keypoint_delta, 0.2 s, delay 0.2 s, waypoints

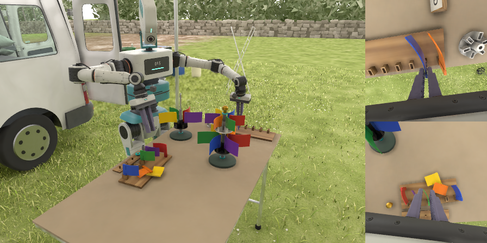R -164 529 1192, 23 96 -19, -64 0 -77, 20. L 386 648 1677, 8 98 19, -88 -2 48, 10. Base. Camera 1527, 0 38 93, 100 1 0

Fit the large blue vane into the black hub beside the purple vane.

L500487500508500496492500505 B500500500
